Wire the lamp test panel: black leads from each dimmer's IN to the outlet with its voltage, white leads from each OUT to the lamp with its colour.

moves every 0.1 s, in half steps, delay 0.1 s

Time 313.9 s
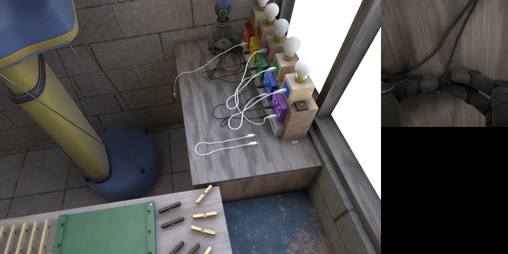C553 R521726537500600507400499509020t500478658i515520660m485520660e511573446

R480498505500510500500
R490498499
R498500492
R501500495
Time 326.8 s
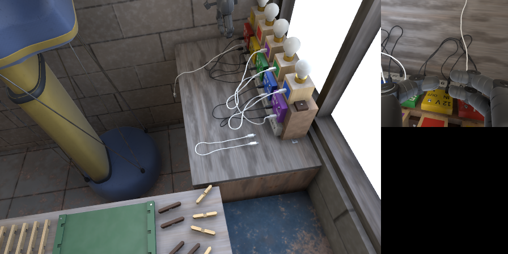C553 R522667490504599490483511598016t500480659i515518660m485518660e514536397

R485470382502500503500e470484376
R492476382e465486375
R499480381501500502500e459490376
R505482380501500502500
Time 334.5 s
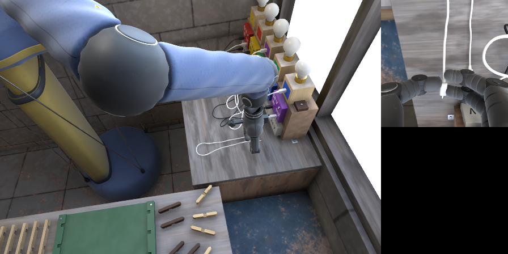C553 R539703381507600501497499600004t500484658i515508659m485513659e468554315

R473382497501500502500e456460459
R471382498503500501500
R468382497509500499500
R464384498513500499500
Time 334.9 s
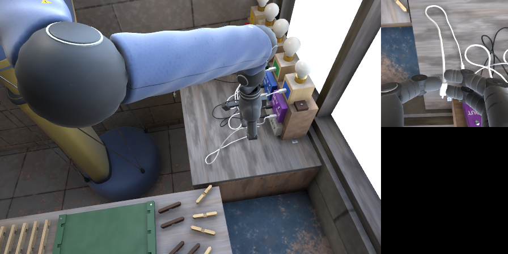C553 R533678380508600503497498600004t500484658i515508659m485513659e455547305

R457386497519500496500
R451390498522500494500
R440396500525500495500
R433402504527498494500
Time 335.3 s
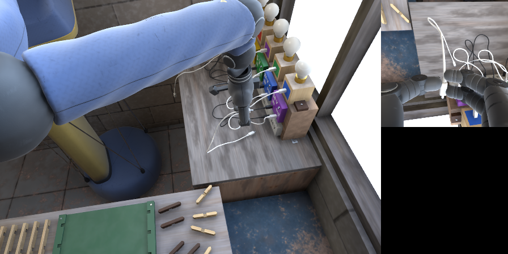C553 R524655379512598516497484599004t500484658i515508659m485513659e433546292

R425412506525498495500e379516454
R419422507523498496500e380526460
R416434511520498498500e393528469
R419444512515500498500
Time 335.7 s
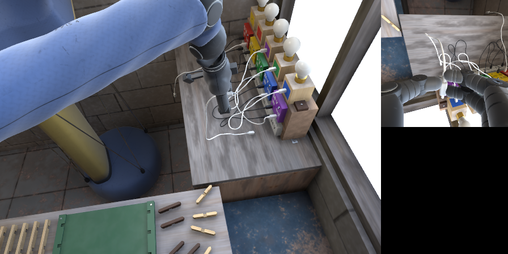C553 R508637381517593532495468595004t500484658i515508659m485513659e408551284

R425452511512500497500
R432458509511498498500
R439464510509498499500e431522491
R449470508507500500500
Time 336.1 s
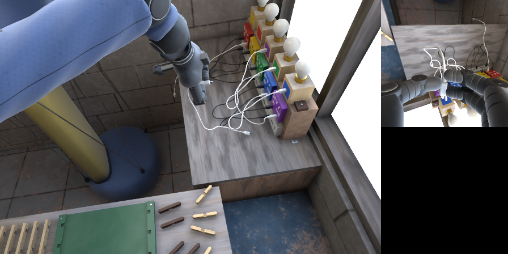C553 R493628383519590540494461592004t500484658i515508659m485513659e392555281

R465480507507500500500
R478486506t500516490i500487493m500486493
R490492503t500515492i500488494m500488494
Rt500513493i500490495m500489495
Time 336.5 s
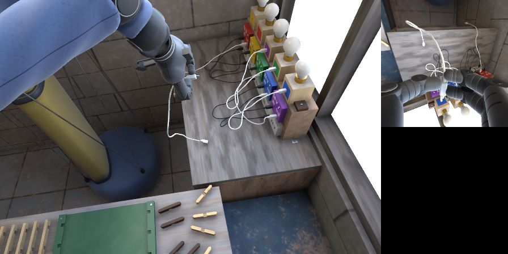C553 R487624384519588543494458590004t500484658i515508659m485513660e386556281

hold
hold
R497496502
hold
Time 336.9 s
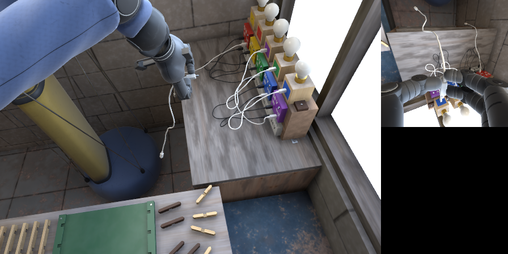C553 R487624384519588543494457590004t500484658i515508660m485513660e386556281

hold
hold
hold
hold
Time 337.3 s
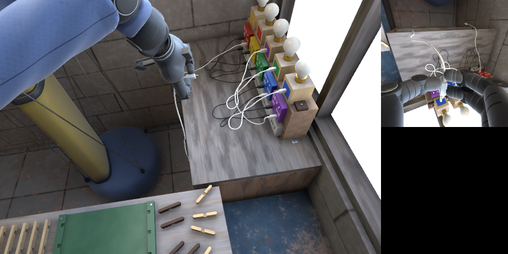C553 R487624384519588543494457590004t500484658i515508660m485513660e386556281

hold
hold
hold
hold
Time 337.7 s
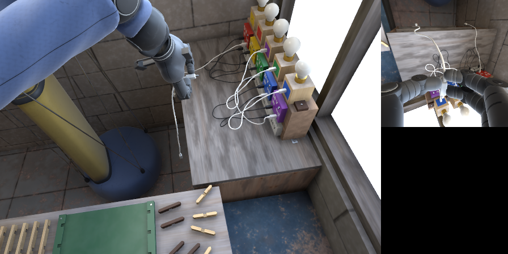C553 R487624384519588543494457590004t500484658i515508660m485513660e386556281

hold
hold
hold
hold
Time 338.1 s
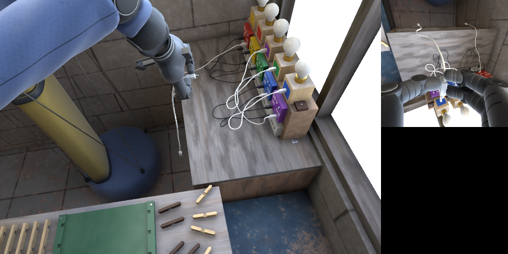C553 R487624384519588543494457590004t500484658i515508660m485513660e386556281

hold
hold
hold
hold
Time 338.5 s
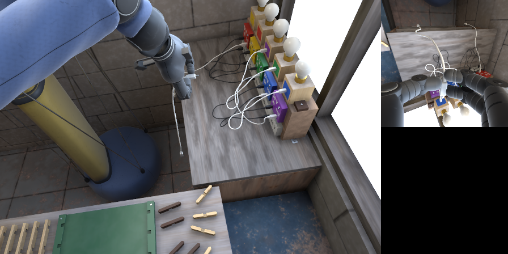C553 R487624384519588543494457590004t500484658i515508660m485513660e386556281

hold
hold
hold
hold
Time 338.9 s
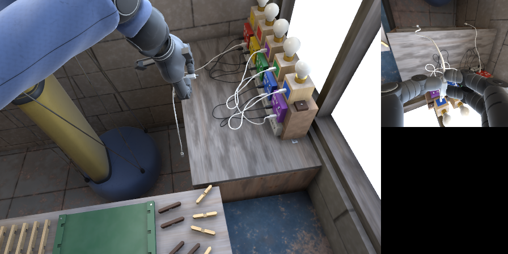C553 R487624384519588543494457590004t500484658i515508660m485513660e386556281

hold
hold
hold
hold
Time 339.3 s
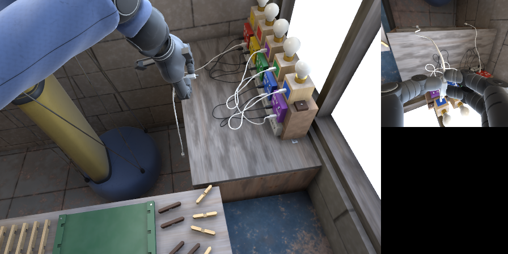C553 R487624384519588543494457590004t500484658i515508660m485513660e386556281

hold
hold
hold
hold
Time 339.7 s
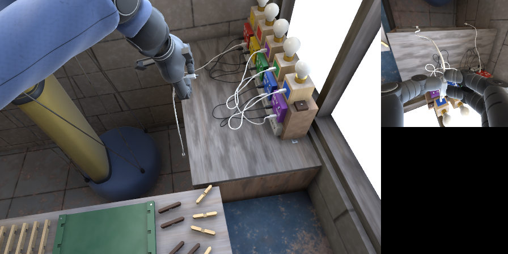C553 R487624384519588543494457590004t500484658i515508660m485513660e386556281

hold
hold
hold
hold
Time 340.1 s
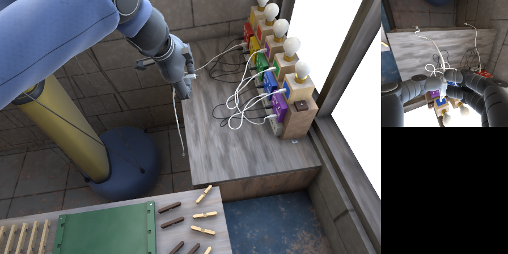C553 R487624384519588543494457590004t500484658i515508660m485513660e386556281

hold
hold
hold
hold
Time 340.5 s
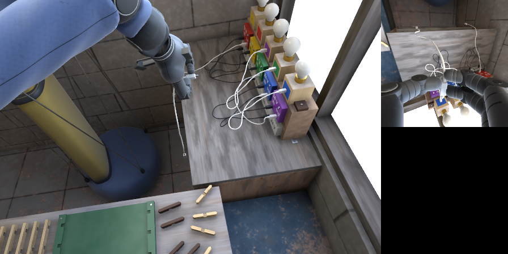C553 R487624384519588543494457590004t500484658i515508660m485513660e386556281

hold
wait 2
R498484504
R499466505
R502442508e506478499
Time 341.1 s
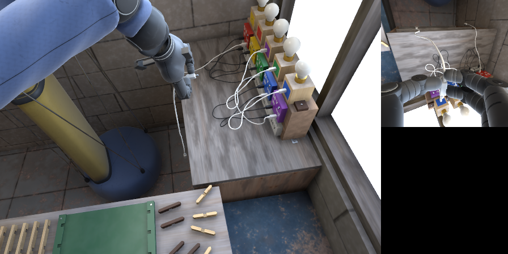C553 R487623384519588543494457590004t500484658i515508660m485513660e386556281

R506426510e515456498
R515422519t500514492i500489494m500488494e528448500
R526428525t500516490i500487493m500486493e539452503
R538446529t500518489i500486492m500485492
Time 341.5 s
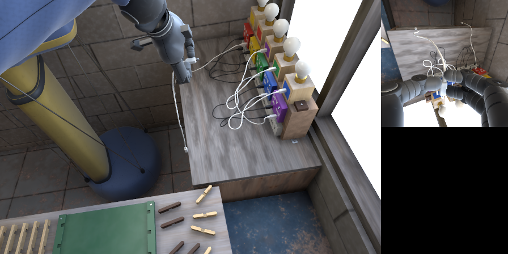C553 R490608387519588543494458590004t500484659i515508659m485513660e393546281

R544464532t500518488i500485491m500484491
R550480536
R551494537i500485492
R551504540
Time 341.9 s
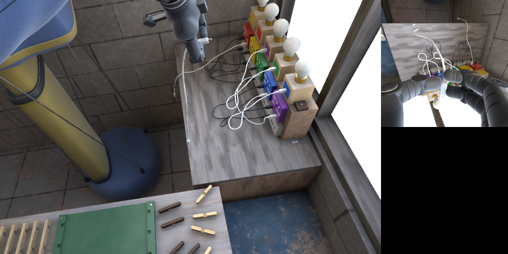C553 R500601393518588543494458590004t500484659i515508659m485513660e409543284

R549510541
R543516542
R537524544
R529534543
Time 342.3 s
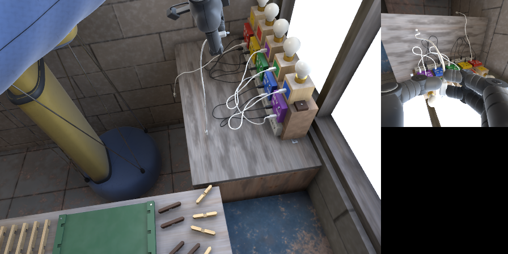C553 R510604400518589543494458590004t500484659i515507660m485513660e420543287

R523540544499500498500
R515546547497498499500
R510554550496498500500
R507560556495498503500
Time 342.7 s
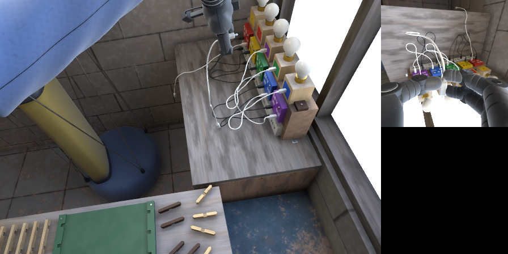C553 R516613410517589542493458591004t500484659i515507660m485513660e431543292

R504564563495498503500
R500570569492498502500
R497574575490496503500e583514549
R496578578490496506500
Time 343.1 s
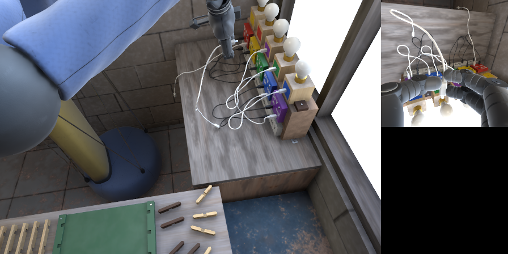C553 R518630425514592538492463593003t500484659i515507660m485513660e452546303

R496580581488496507500
R496582581487496505500
R496580581487494505500
R497580583487494505500e591528593
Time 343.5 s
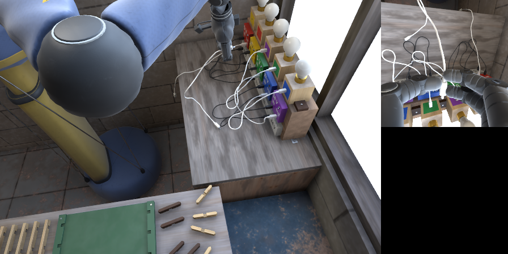C553 R518648441508595530491471595003t500484659i515507660m485513660e474552320

R498578582487496505500
R499578583487496505500
R500578581489496504500
R503578581490496503500
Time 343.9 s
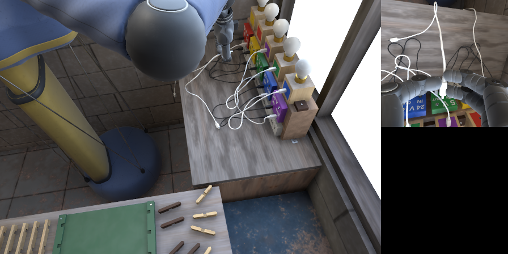C553 R518664456502598522489479597003t500484659i515507660m485513660e488557337

R506580582490496503500
R514580580492496502500e548542604
R521580573494498501500e538542598
R538574561e526540582
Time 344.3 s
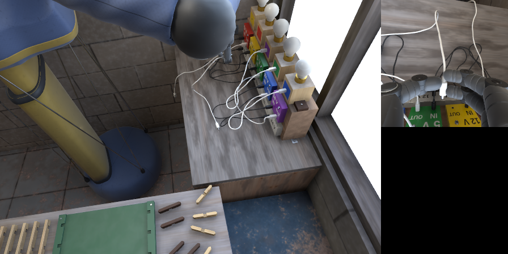C553 R520682474498599515486485598003t500484659i515507659m485513660e500567360

R549566550499500498500
R560552537
R564536528
R558520517
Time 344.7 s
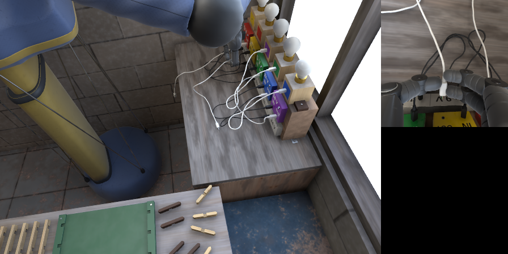C553 R533698486497599513486487598003t500484659i515507659m485513660e506576379

R544510509
R529502506
R516498504t500518489i500487492m500485492
Rt500515491i500489494m500488494
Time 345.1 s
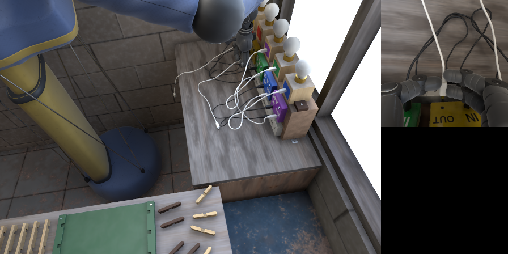C553 R542701488498599513486487598003t500484659i515507659m485513660e507577382

Rt500514492i500490495
hold
hold
R503496501
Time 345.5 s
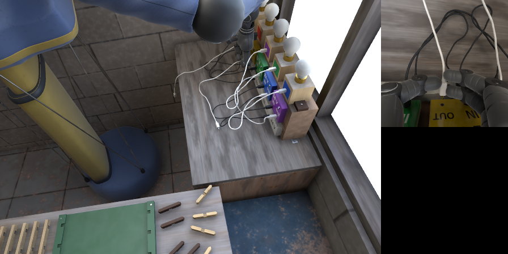C553 R542701488498599513486487598004t500484659i515507660m485513660e507577382

R505496501501500497500
R508496502501500495500
R506498503
R506498503501500497500
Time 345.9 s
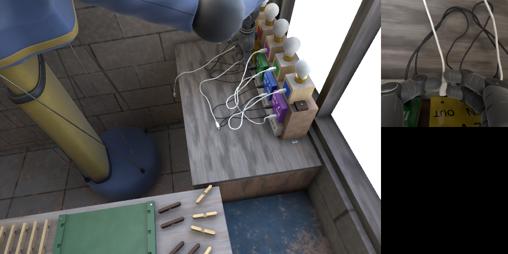C553 R544701488500599514486486598004t500484659i515507660m485513660e507577382

R508496502
R508496502
R508496502
hold
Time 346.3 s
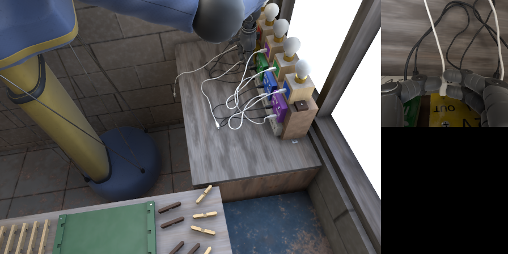C553 R546701488501599514486486598004t500484659i515507660m485513660e507577382

Rt500515491i500489494
R501496502t500517489i500487492m500486492
Rt500519488i500486492m500484491
hold
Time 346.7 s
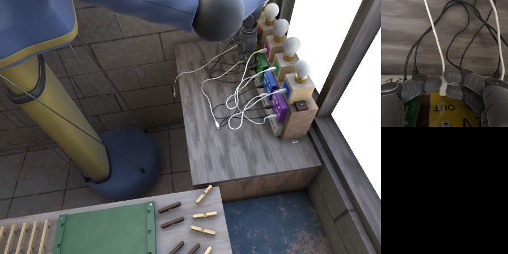C553 R546701489501599514486486598004t500484659i515507660m485513660e507577383

hold
R505496501i500485491
R510496501e504492507
R513494502e505492509
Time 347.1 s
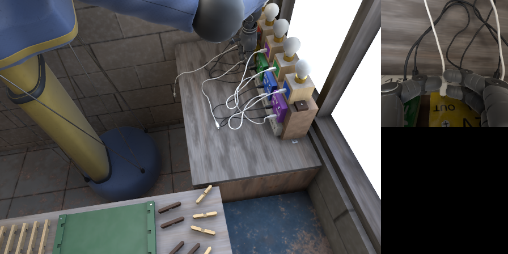C553 R547701489501599514486486598003t500484659i515507660m485513661e507576383

R514492504
R515494503
R515494503
hold
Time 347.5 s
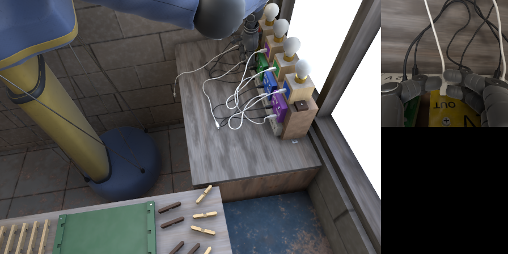C553 R548701489501599514485486598003t500484659i515507660m485513661e508576384

R511494503
hold
hold
R514494501
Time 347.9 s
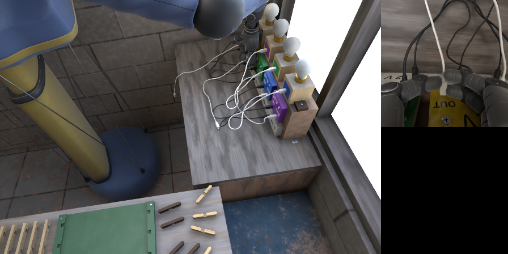C553 R548701489501599514485486598003t500484659i515507660m485513661e508576385

R517494502
hold
hold
hold
R518492503500502507500
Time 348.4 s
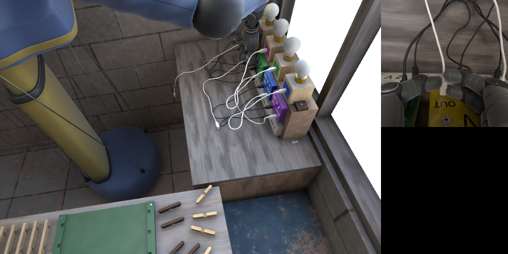C553 R548701489501599514485486598003t500484659i515507660m485513661e508576385

R518490503498502513500
R518490503500502504500
R518494503500502493500
R517496502502504487500
